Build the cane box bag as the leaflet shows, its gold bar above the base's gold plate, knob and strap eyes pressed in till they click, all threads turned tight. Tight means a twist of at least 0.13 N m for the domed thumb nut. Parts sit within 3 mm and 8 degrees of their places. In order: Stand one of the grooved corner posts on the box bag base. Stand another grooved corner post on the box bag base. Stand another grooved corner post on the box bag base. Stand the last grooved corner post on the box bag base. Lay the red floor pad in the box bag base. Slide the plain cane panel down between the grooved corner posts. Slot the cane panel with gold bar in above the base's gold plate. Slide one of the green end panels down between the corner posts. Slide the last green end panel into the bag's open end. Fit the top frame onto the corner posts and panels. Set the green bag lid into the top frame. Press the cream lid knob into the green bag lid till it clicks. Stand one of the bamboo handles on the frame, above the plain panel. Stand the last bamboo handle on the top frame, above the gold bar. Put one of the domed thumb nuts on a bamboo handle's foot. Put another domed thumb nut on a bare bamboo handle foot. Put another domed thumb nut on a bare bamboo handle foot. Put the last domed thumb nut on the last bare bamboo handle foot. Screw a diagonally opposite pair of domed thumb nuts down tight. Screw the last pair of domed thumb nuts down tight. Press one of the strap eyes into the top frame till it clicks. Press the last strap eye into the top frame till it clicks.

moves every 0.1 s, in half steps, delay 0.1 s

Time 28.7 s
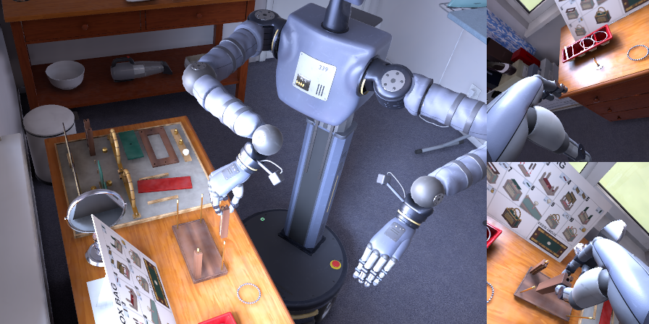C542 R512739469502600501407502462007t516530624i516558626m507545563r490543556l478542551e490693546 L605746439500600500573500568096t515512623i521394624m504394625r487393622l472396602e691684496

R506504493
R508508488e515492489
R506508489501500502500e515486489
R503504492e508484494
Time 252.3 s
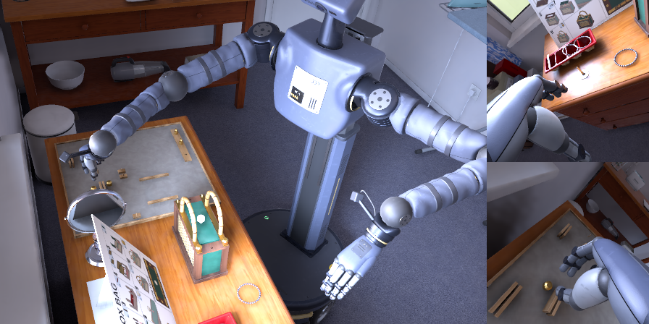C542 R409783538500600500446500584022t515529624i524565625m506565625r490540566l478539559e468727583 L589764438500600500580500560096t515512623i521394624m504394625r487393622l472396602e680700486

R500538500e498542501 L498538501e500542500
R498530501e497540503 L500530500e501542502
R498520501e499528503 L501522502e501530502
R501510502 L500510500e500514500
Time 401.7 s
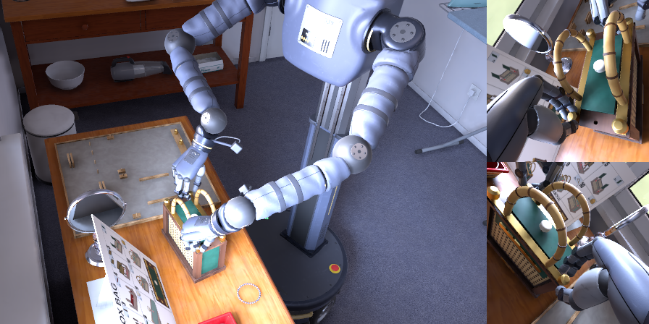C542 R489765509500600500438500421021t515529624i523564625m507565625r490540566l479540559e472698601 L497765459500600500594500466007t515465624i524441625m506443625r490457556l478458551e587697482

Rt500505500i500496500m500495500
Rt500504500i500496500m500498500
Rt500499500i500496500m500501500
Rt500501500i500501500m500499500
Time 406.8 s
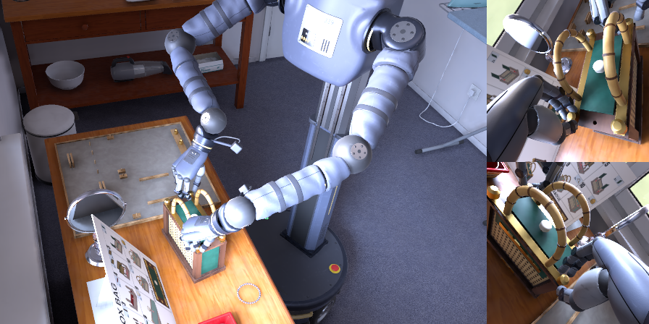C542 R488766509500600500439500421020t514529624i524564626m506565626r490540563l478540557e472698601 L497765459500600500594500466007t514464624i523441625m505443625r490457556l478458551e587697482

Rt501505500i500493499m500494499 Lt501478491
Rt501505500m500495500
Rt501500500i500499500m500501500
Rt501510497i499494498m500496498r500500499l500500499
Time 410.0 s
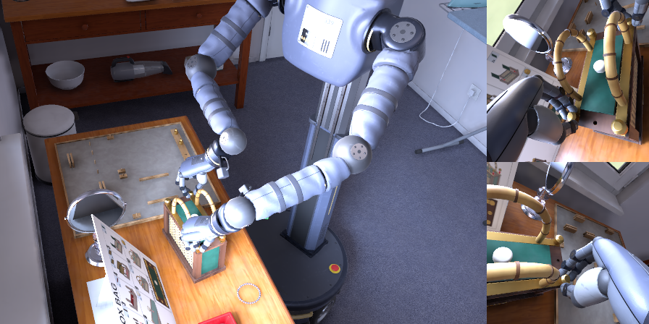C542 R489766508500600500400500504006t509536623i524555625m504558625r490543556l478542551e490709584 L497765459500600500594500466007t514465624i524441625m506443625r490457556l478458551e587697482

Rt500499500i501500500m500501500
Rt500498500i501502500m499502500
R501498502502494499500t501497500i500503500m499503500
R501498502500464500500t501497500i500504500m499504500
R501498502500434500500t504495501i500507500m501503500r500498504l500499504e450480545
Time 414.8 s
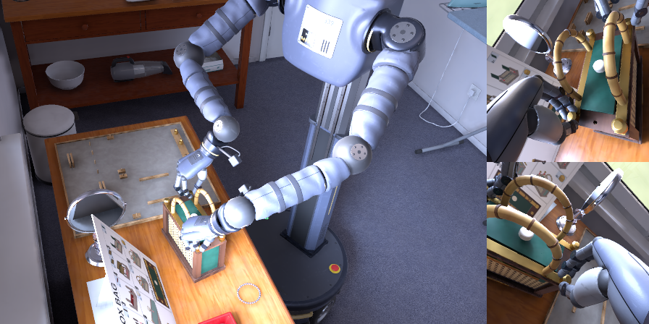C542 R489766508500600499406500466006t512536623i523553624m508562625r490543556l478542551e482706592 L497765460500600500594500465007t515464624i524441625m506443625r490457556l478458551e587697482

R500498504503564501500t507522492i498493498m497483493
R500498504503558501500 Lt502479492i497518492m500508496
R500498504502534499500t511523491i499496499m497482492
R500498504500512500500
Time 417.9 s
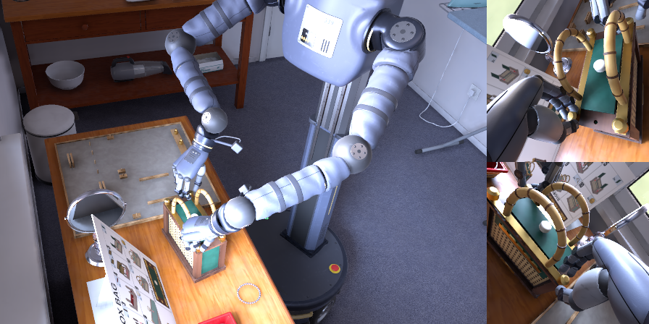C542 R489765509500600500437500422021t515529624i523564625m506565625r490540566l478539559e472698601 L497765459500600500594500466007t516464624i526442625m507443625r490457556l478458551e587697482

R502500499
R504502498
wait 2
R503500501500498500500
hold
R501500502500498500500i501501500
R500500500
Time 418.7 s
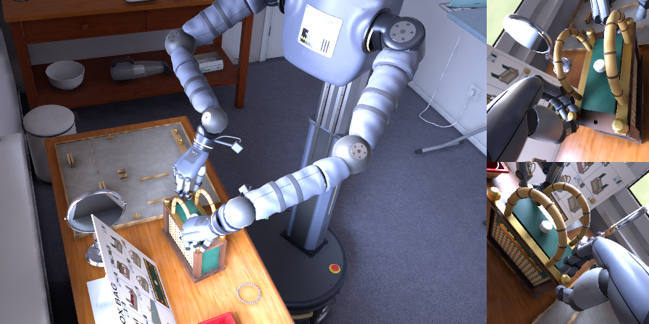C542 R489765509500600500438500421021t515529624i523564625m506565625r490540566l478539559e472698601 L497765459500600500594500466007t516464624i526442625m507443625r490457556l478458551e587697482

hold
Ri501501501
Rt500503500i500498501m500496500
Rt500504500i500496500
Ri500495500m500495500
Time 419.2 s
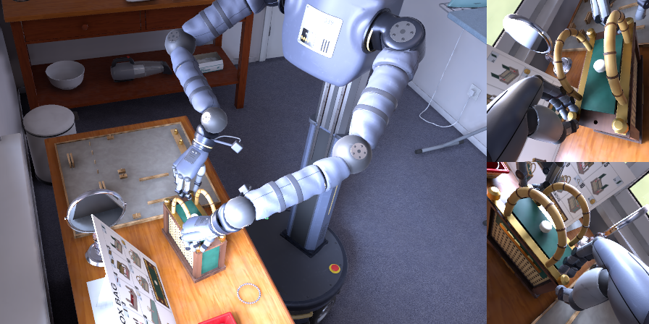C542 R489765509500600500438500421016t516531624i524562626m506562625r490540566l478539559e472698601 L497765459500600500594500466007t516464624i526442625m507443625r490457556l478458551e587697482

Rt499503500i500494500m500495500
Rt499503500i500495500m500501500
Rt500499500i500494499
Rt501505498i499497498m500495498
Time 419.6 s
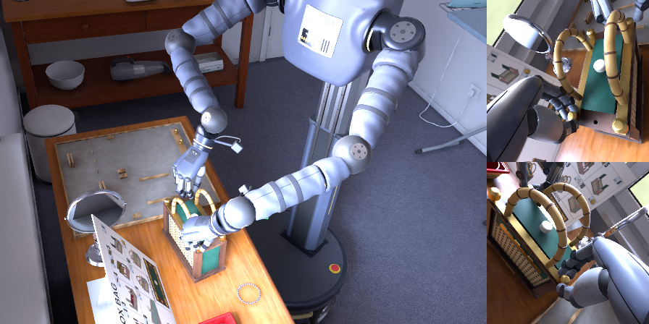C542 R489765509500600500439500421012t515533624i524557626m506562625r490540566l478539559e472698601 L497765459500600500594500466007t516464624i526441625m507443625r490457556l478458551e587697482

Rt502516495i498493497m499489496r500500497l501501498
Rt501516495i498492497
Rt501517494i498491497m499490496r500500497l501501497
Rt501518493i498491496r500500497
Ri498490496m500489495r500500497l500500498
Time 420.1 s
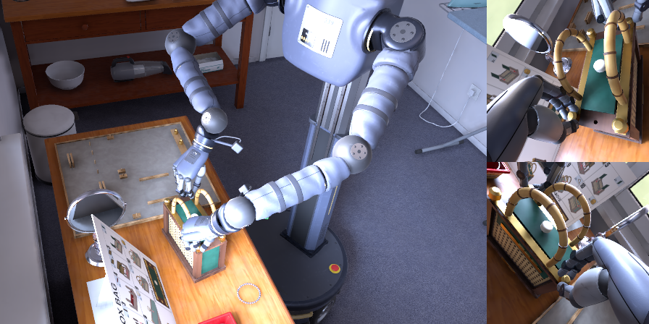C542 R489765509500600500439500421008t515535623i524556625m505560625r490540562l479540556e472698601 L497765459500600500594500466007t516464624i526441625m507443625r490457556l478458551e587697482

Rr500500497l500500498
Rr500500497l500500498
hold
Ri497491497r500501498l500501498
R499498503 Lt503478491i495518492
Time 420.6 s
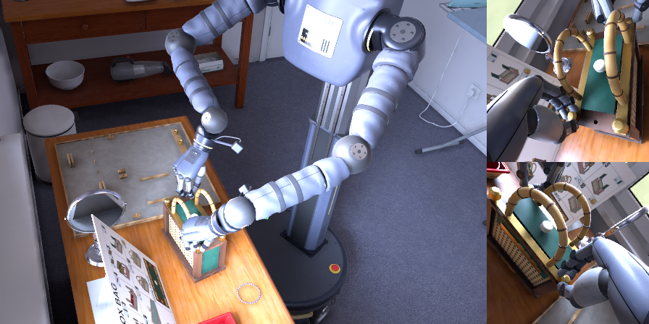C542 R489765509500600500439500421008t515535623i524556625m506560625r490541558l478541553e472698601 L497765459500600500594500466007t516464624i526441625m507443625r490457556l478458551e587697482

hold
Rt501519493i498489496m500488495r500501499l500501498
Rt502522492i498488495m500487494
Rt502524490i497487494m499485493
R499498503500514500500t502526489i497486494r499501499
R499498503500540500500
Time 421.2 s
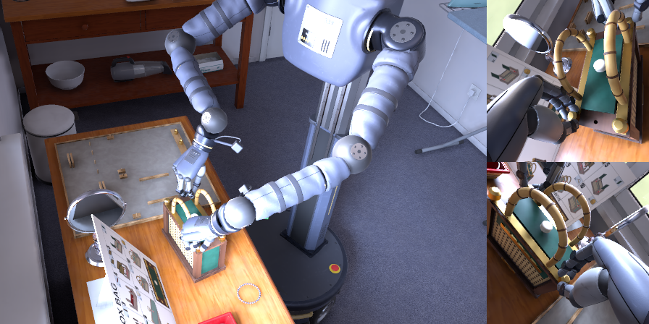C542 R489765509500600500436500424007t515536623i524555625m505560625r490542556l478542551e473699601 L497765459500600500594500466007t516464624i526442625m507443625r490457556l478458551e587697482

R501498502500558500500i497487494m500484492r500501499
R501498502501562502500e535526461
R501498502501562502500t504526489i497489495m500482491
R499498503500564500500
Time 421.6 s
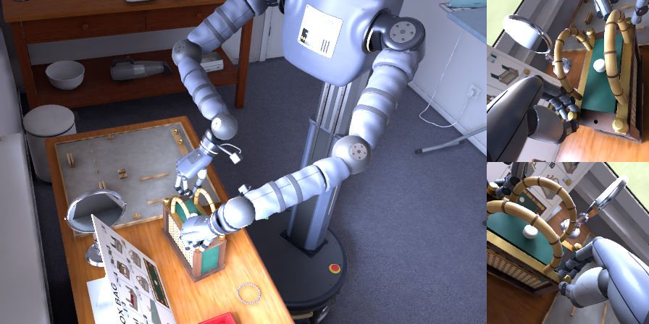C542 R489765509500600499409500458005t512536623i523551624m505561626r490543556l478542550e480705594 L497765460500600500594500465006t516464624i526441625m507443625r490457556l478458551e587697482

R500498504502566499500i498492497m500480491 Li494519491
R498498505503566501500e541514454
R498498505503550501500t507527488i500498499m500479489
R500500504500524500500i501502501m498477488
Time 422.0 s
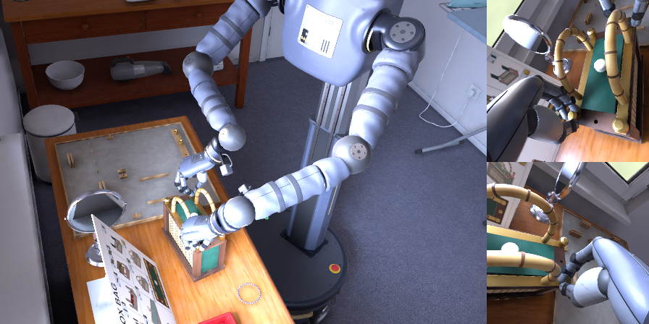C542 R489765509500600500400500500003t510536623i521545621m510562627r490543556l478542550e489708585 L497765460500600500594500465006t516464624i527442625m507443625r490457556l478458551e587697482

R501500506500508500500
Rt510527488i501504502m494476488
R498500505
R500500500500500500500 L500500500
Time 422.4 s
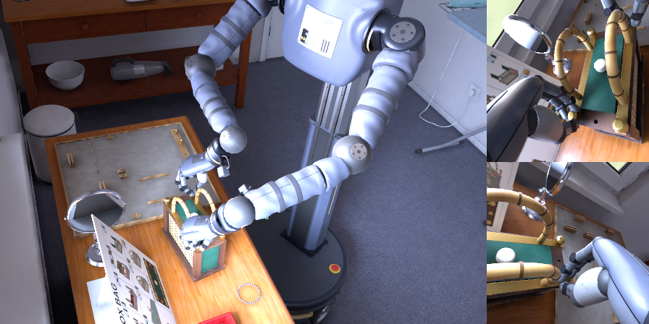C542 R489765509500600499400500503002t512537623i522545622m505562627r490543556l478542550e489709585 L497765460500600500594500466006t516464624i527442625m507443625r490457556l478458551e587697482

hold
Rt500520490m500475486
Rt499518492i498494497m500476487
Ri497491495
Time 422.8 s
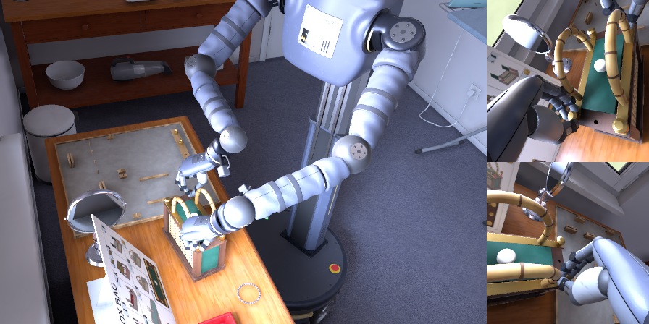C542 R489765508500600499400500503000t519541622i523549623m506562627r490543556l478542550e489709585 L497766460500600500594500466006t516464624i527442625m507444625r490457556l478458551e587697482

R500500500500500500500t498517492i498492496 L500500500
Rt500521490m499478488
Rt500521490i499494497
Rt500520490
Rt500521489i498493497m496478488
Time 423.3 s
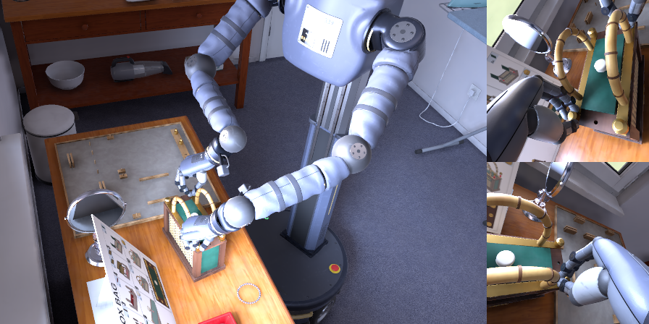C542 R489764508500600498400500503000t518541622i523550623m509558624r490543556l478542550e489708584 L497766460500600500594500466006t516464624i527442625m507444625r490457556l478458551e587697482

Rt500519490i498493497m496486494
Rt501518491i498495497m498488495l500500501
Rm500493497
Rt500512494i498493497m500496499 Lt502482493i494516493m499506497
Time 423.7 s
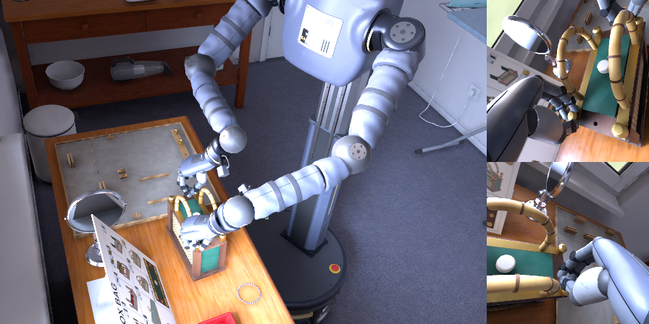C542 R489764508500600499400500503000t517545620i523552624m506549621r490543556l478542551e489709584 L497766460500600500594500465006t516464624i527442625m507443625r490457556l478458551e587697482

R502504504502500499500t499505497i500497499m500501501r500499502l500499501 L504498494t501493498i497506498m500502499
R501506506t498492501i501507501m500509503r500498506l501498504 L506496493t500501500i500499500m500499500
R501506506t497482503i501514502m500516504l501499505 Lt500502500i500498500m500498500
R501506506502498499500t496480504i501514502m500514503r500499507l501499503 L502498495500496500500t500504500i500499499m500498500
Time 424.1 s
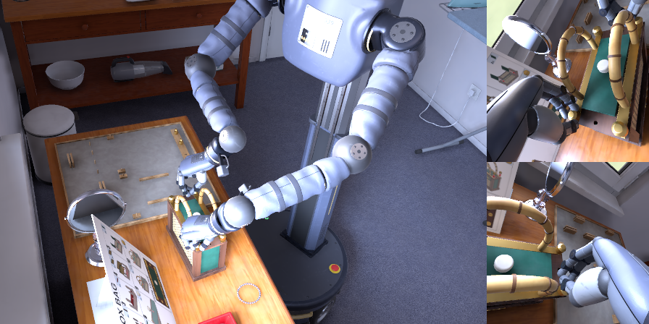C542 R488765509500600499400500503000t518543619i524559625m506557624r490541561l478540555e489709585 L497765460500600500594500465010t516465624i528438626m507441625r490457556l478458551e587697482

R502506506502476499500t496480505i500508501l500500502 L502500495500472500500t500505500i500499499m500497500
R505506502502452499500t496481505r500499503l500500502 L503500497500446500500t500505500i499498499m500495500r500500503l500500502
R506508504502440499500t496482505i499499500r500500502l500500502 L503500501500432500500i496498500r500502506l501502505e550522494
R504510505500436500500t496485504l500500502 L500500504500428500500i496498500m500497500r500501504l500501503
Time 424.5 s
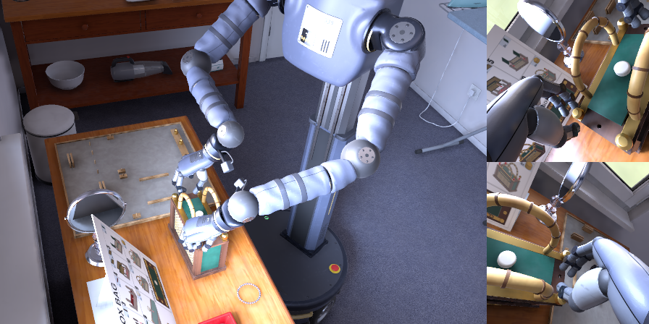C542 R489764508500600500403500475022t516529623i524567626m506565625r490540566l478540558e483707590 L498765459501600500600499499020t516471624i527435625m507437625r490458559l478459553e595700480

R502510506500436500500e457476542 L497500503500428500500i497500500r500503504l501502505
R502512506502432499500t493490502m501502501l500499501 L496500502500426500500i499501500r500502504
R501512508502424499500t491489502i500499500l501499501 L497500503500418500500t500499500
R501508508500418500500 L499498503498410501500r500500502l500500502
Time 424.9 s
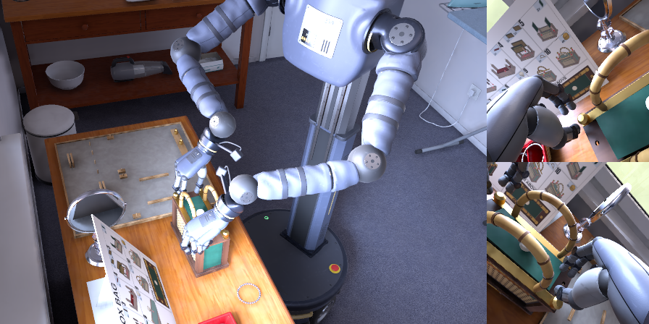C542 R489765509500600500428500431023t516527625i524565626m506565625r490540566l478539559e474701599 L498765459501600501585499553021t515471624i524435625m507435625r490460564l479461558e597705484

R502504506500414500500t494493501e457452536 L499498503498404501500r500499502
R502504506500420500500 L499500503499410498500
R503504501499452498500t500502499i500499499m501500500 L497500503499446498500t502500500
R509504496499480498500t503507499m501500500 Lt505500500
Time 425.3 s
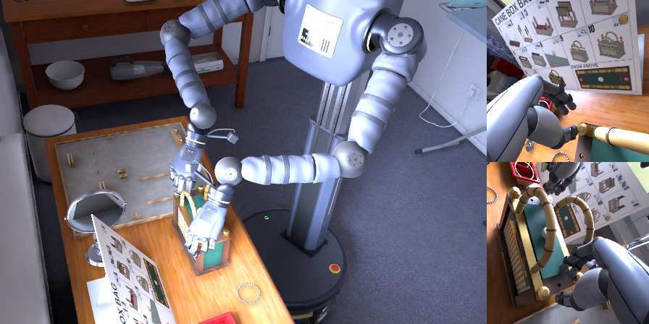C542 R487765510499600499469499405028t511521626i524565626m505564625r490540566l479539559e467692605 L497765460500600499542500591021t509471624i524435625m507435625r490459566l478461559e589710493

Rt504507498 Lt508500500
Rm502501500 Lt510500500
Rm502503500 Lt510500501
L493500505t510500501
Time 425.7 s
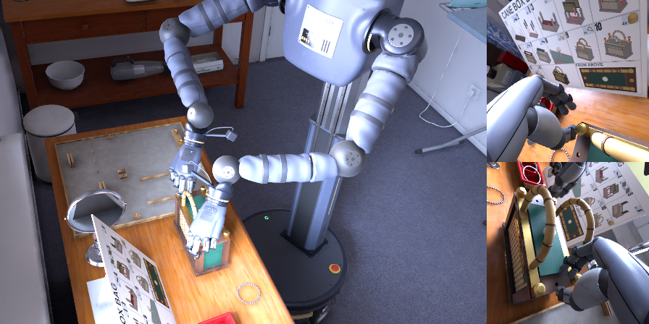C542 R488765510499600499471499404020t515528624i524564625m505562625r490540566l479539559e467692606 L498765459500600499541501591020t511470623i524435625m507435625r490459566l478461559e588710493

Lt511501501
R509502496m502504501 L493500505
R511496495 L493494505t512501501
R510490493m502504501 L494488507
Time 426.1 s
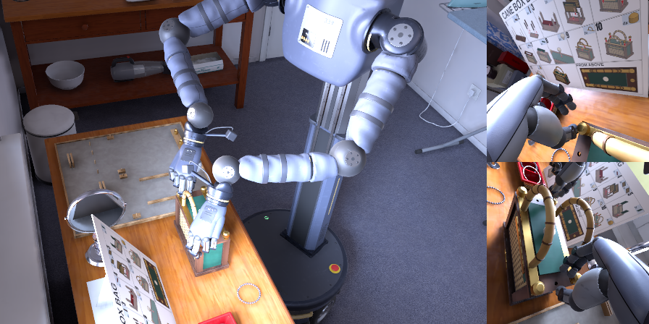C542 R488765510500600499471499404021t515529624i524564625m506564625r490540566l479539559e467692606 L498765459501600499541501591020t513470624i524435625m507435625r490459566l478461559e588710492

R508484494502496499500m502504501 L492482508t511502501
R506478493 L495482509
R506476493m502504500 L494480507t509504500
R505480496m501503500 L499484503t502502500
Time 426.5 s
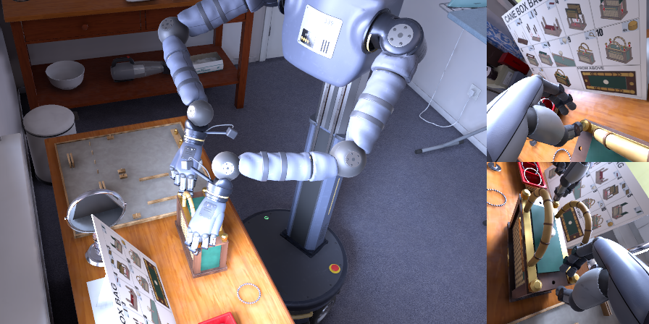C542 R488761510500600500472500404022t515529624i524564625m508566625r490540566l479539559e466691606 L497761460500600499541501591021t523472625i524435625m507435625r490459566l478461559e588709492

R504490498 L503492501t493500499
Rm499500500 Lt492499500
R500500500m499498500 Lt494499500
Rm499498500
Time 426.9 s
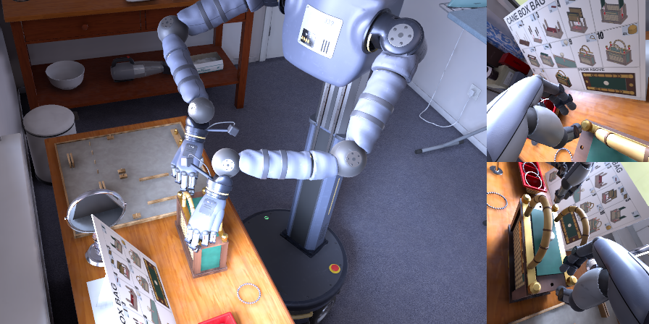C542 R489760509500600500472500404022t515529624i524564625m507567625r490540566l479539559e466690605 L497760460500600500541500591021t516472625i524435625m507435625r490459566l478461559e588709492

R501500502m499498500
R511498504500506500500 L499500509500510500500
R524498509500514500500 L498500516500522500500
R534500514500520500500 L500500520500528500500
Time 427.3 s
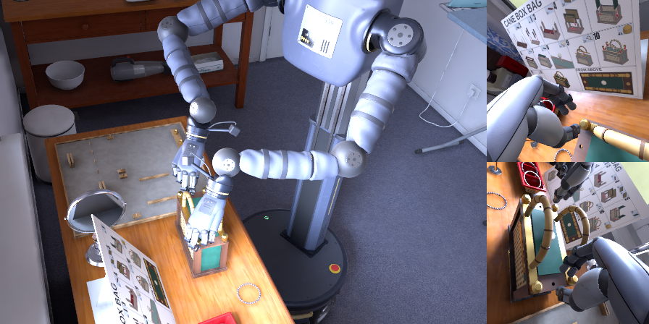C542 R491760510500600500468500405021t515529624i524564625m506565625r490540566l479539559e467692606 L497760461500600500548500588021t515471625i524435625m507435625r490459566l478461559e590709491

R537498515500522500500e513518494 L501498517501526502500
R532498514500520500500 L500500511503516501500
R526498511500516500500
R516500506500510500500 L498500501
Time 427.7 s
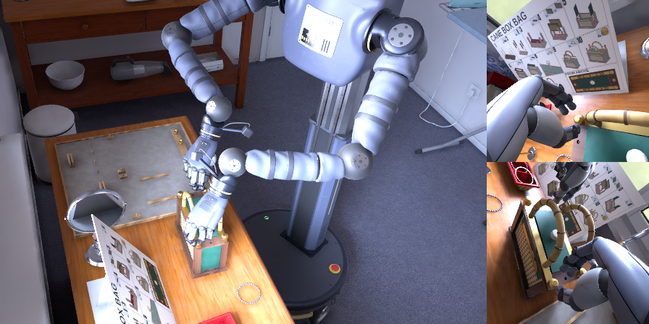C542 R498760513500600500454500411021t515529624i524564625m506565625r490540566l479539559e469696605 L497760464500600501559500581021t515471625i524435625m507435625r490459566l478461559e593709490

hold
hold
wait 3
R500502500
hold
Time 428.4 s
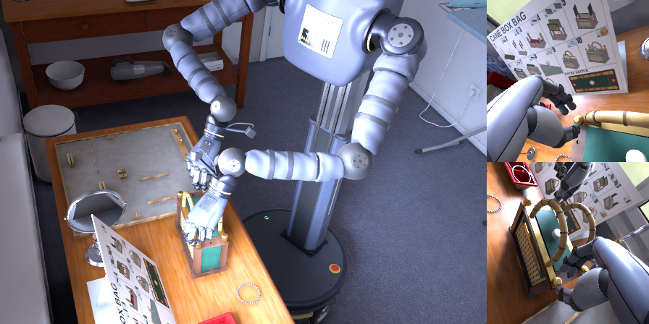C542 R499760514500600500453500412021t515529624i524564625m506565625r490540566l479539559e470696605 L497759464500600501559500581021t515471625i524435625m507435625r490459566l478461559e592709490

hold
hold
R500504500 L502504499
R500510500 L502510499
R501514502 L502514499
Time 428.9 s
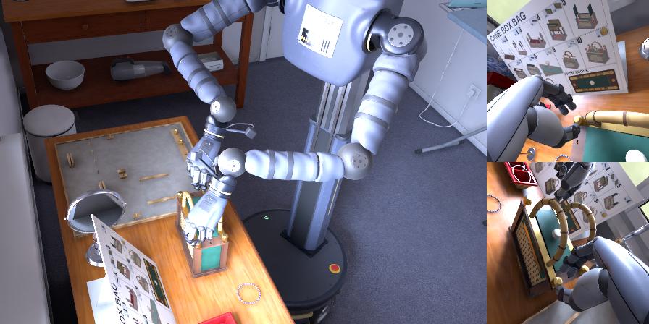C542 R499760513500600500453500412021t515529624i524564625m506565625r490540566l479539559e470697605 L497760464500600501559499581021t515471625i524435625m507435625r490459566l478461559e593709490

R503516501 L500516500498502501500
R500516500 L498518501
R500514500 L501516502
R500512500 L501512502
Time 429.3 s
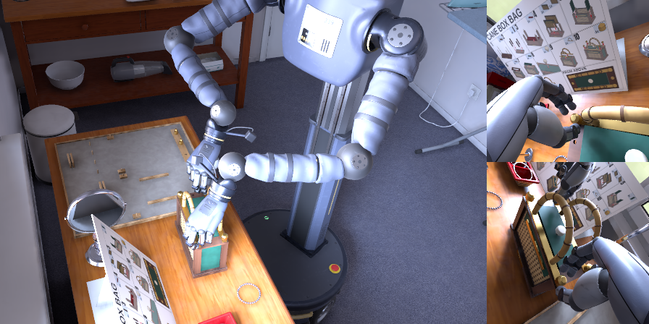C542 R499764514500600500453500412021t515529624i524564625m506565625r490540566l479539559e471698605 L497764464500600500559500580021t515471625i524435625m507435625r490459566l478461559e593710491

R500508500 L500510500
hold
hold
hold
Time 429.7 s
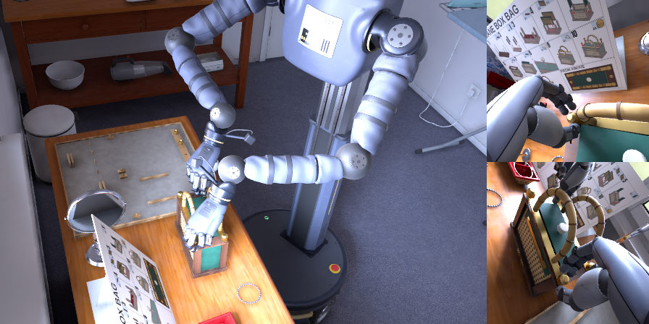C542 R499765514500600500453500412021t515529624i524564625m506565625r490540566l479539559e472699605 L497765464500600500559500580021t515471625i524435625m507435625r490459566l478461559e592711492

Rt500504501i500497501m500495500 Lt500495500i500504500m500505500
hold
Rt500505500i500495500m500495500 Lt500495500i500504500m500505500
Rt500506500i500493500m500494500 Li500504500m500505500
Rt500504500i500494500m500499500 Lt500500499i500504501m499500500
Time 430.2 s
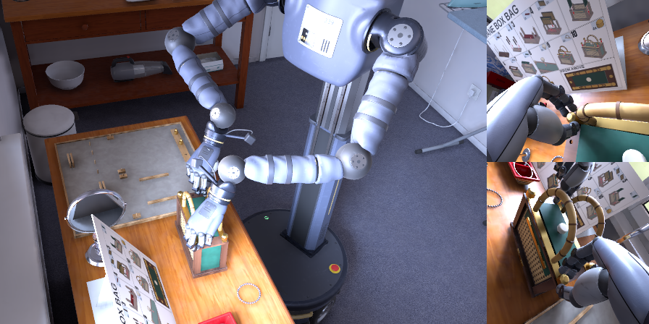C542 R499765514500600500453500412013t515532625i524560626m506561626r490540566l479539559e472699605 L497765464500600500559500580013t515467625i524440625m507440626r490459566l478461559e592711492

Rt500505498i499497499m500497498 Li499504500m500499499
R501502502502500499500t502515494i498494497m499493496r500500497l500500498 Lt500492498i499502499m500504498
Rt502520492i498492496m499490495 Lt501483495i498505497m500509497r500500497l501500498
Ri498491496r500500497l501500497
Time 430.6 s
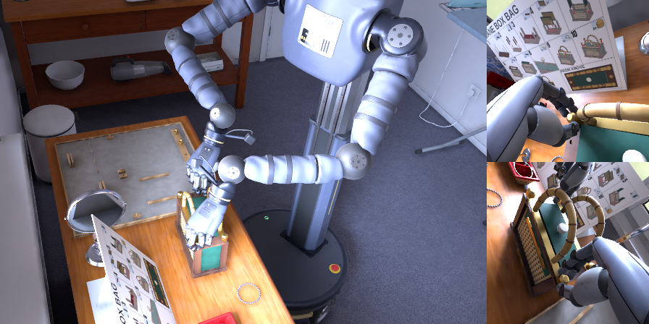C542 R499766514501600500453501412010t515535624i524559626m506559625r490540565l479539558e472699605 L497765464500600500559500580011t515467624i524442625m507440625r490459566l478461559e592711492

Rt501517494r500500497 Lt502482494i499507497m499509496r500500497l501500497
Rl501500498 Lt502482494i499508497r500500497
Rr500500497l500500498 Ll501500498
Lr500500497l500500498
Rm500491497r500500497l500500498 Ll500500498
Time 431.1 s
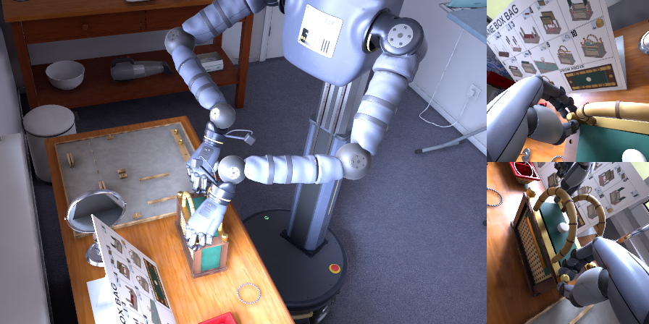C542 R499766514500600500453501412009t515535624i524559625m506559625r491540560l479539555e472699605 L497766464500600500559500580008t515465624i524442625m506442625r490460561l479461555e592711492

Lt501482494r500499497l500500498
R500498500500502500500r499501497l500501498 L500498500500514500500
R502500499500504500500 L502498499500538500500r500499497l500499498
R502500499501506502500 L502498499500556500500
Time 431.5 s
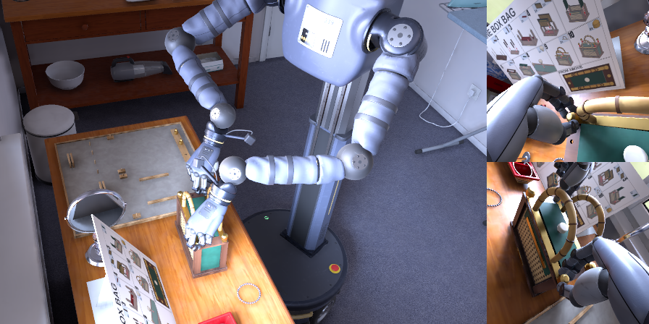C542 R499766514500600500451500413009t515535624i524558625m506558626r490541557l479540552e472699604 L497766464500600500569500572008t516465624i524441625m506442625r490459558l479460553e595710490

R502498499500506500500r500501499l500501499 L500498500500562500500t500480492i498510496m500509496r500499498e523474462
R500500500500506500500 L500498500500564500500t498478491i497513495m500510495l500499499
R500500500500508500500t501519494i498491497m500491496r500502499l500501499 L498498501503564501500t497476490i497515494m500510495r499499499
R498498501500508500500t501519493 L499498503503562501500t495477490r499499499l500499499
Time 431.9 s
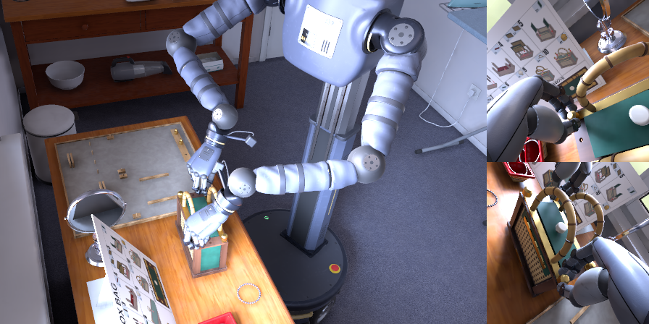C542 R499766514500600500447500415009t515534624i524558625m506558626r490542556l478541551e473700604 L497766463500600500595500533007t519464624i524439625m506444624r490458556l478459551e598704482

R498498501500506500500t502520493i498491497 L499498503500562500500i497516494m500508496
R500500500500504500500t502523491i498490496m499490495 L500496504500550500500r500499500
Rt503525490i498489496m499488494 L500496504501524502500
R500498500500502500500
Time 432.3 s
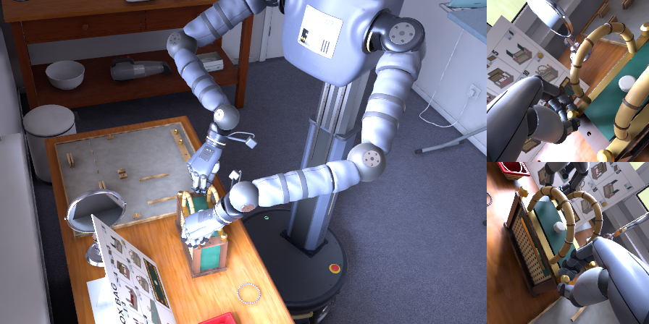C542 R499766513500600501444500417008t514534624i523557625m505558625r490543556l478542551e473701603 L497766463500600500600500500005t519463624i524438626m505446624r490457556l478458551e596700480

Lt494479491i497518493m500506497
hold
Lt496489496i498509497m500503498
Lt501500500i499499500m501500500
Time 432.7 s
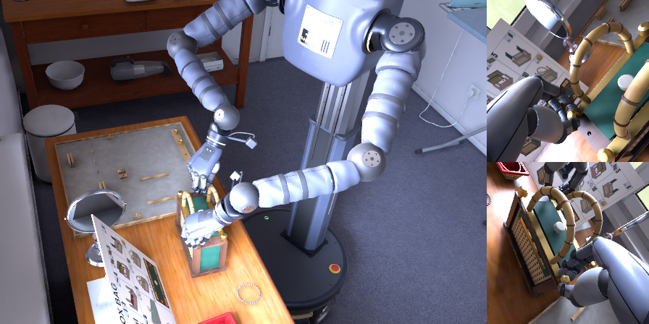C542 R499766514500600501443500418008t514534624i524557625m505558625r490543556l478542551e473701603 L497766463500600500600500500005t519463624i525439625m505446624r490457556l478458551e596700480

Lt500501500i499498500m500498500
Lt500503500i500497500m500497500
L500498504500484500500t499503500i500497500m500497500e506512508
L502500504501454497500t498505500i500497500m500494500r500501502l500501501e512528519
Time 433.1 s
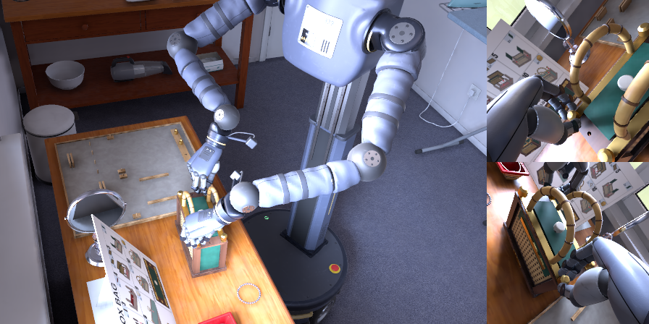C542 R499766514500600501443500418008t514534624i524557625m505558625r490543556l478542551e473701603 L497765463499600500600501504013t520466624i525435626m505442624r490457556l478458551e597701481

L502500504501430497500t497504500i499500499m501493500r500500504l501503503
L501500502500420500500t497503501i499501500m501493501r500501504l501502505
Rt503520493i498492497m500491496 L500500500498416501500t497502500r500503504
Rt503518493i499493497m500492496 L500500500497414499500i500501500m500499501r500502504
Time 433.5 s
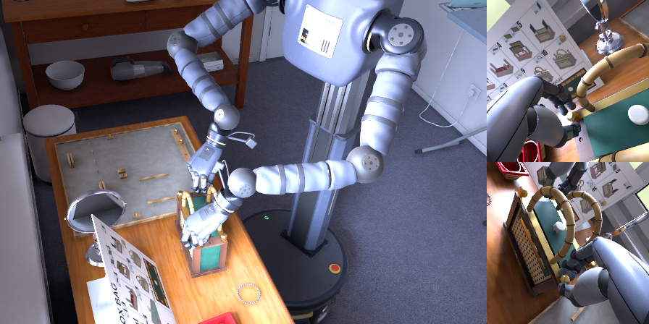C542 R499766514500600501443500418008t514535624i523557625m505558625r490543556l478542551e473701603 L497765464500600501583499556021t516470625i524434626m506434625r490459561l478461555e597709487

L501498497497426499500m500501500r500501505l500499503
L501498497498458501500r500499503
Lr500500502l500500502
Lr500500501
